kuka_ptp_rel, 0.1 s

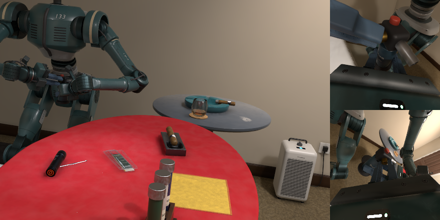R joints 58 5 -75 74 -48 82 -149, 297 139 133, -80 55 -24, 8 50 86, 16. L joints 16 47 -31 109 -66 97 -88, 263 146 68, -58 -69 -43, -76 65 -1, 39. Torso joints 321. Camera 1732 812 482, -95 -13 -27, -16 98 10

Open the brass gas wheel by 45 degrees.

R: PTP_REL {A1 0.14, A2 0.20, A3 -0.01, A4 0.46, A5 -0.29, A6 -0.30, A7 0.05}
R: GRIP(29.9)
L: GRIP(0.4)
